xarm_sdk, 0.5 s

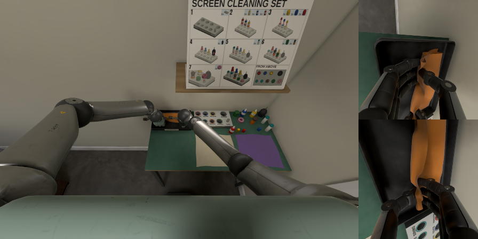R 655 -27 32, 47 0 -88, 88 -1 47, 0, tips 0 -7 143, 23 7 145, 0 10 146, -23 8 145. L 657 134 32, 47 -1 -88, 88 -1 47, 0, tips 0 9 144, 23 -3 145, 0 -8 147, -23 -3 146. Base. Head 0 54. Camera 129 1 789, 58 0 -81, 0 -100 0
right.set_servo_cartesian([654.9, -27.3, 31.6, 152.0, -0.4, 89.6])
right.set_gripper_position(0)
right.move_thumb(0.0, -7.3, 143.2)
right.move_index(23.0, 6.6, 145.1)
right.move_middle(0.0, 9.9, 146.2)
right.move_ring(-23.0, 8.2, 145.3)
left.set_servo_cartesian([656.9, 133.6, 32.3, 152.2, 0.0, 89.4])
left.set_gripper_position(0)
left.move_thumb(0.0, 9.5, 143.8)
left.move_index(23.0, -3.4, 144.7)
left.move_middle(0.0, -7.5, 146.9)
left.move_ring(-23.0, -3.5, 145.7)
base.move(0.0, 0.0, 0.0)
head.move(0.1, 54.3)

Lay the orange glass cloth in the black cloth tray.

right.set_servo_cartesian([642.9, -26.9, 30.3, 152.0, -0.4, 89.6])
right.set_gripper_position(4)
right.move_thumb(0.0, -5.8, 141.8)
right.move_index(23.0, 6.4, 145.2)
right.move_middle(0.0, 6.2, 144.9)
right.move_ring(-23.0, 8.0, 145.3)
left.set_servo_cartesian([644.5, 133.8, 31.4, 152.1, 0.0, 89.4])
left.move_thumb(0.0, 6.0, 142.5)
left.move_middle(0.0, -3.2, 145.5)
left.move_ring(-23.0, -4.2, 145.8)
base.move(-0.1, 0.0, 0.0)
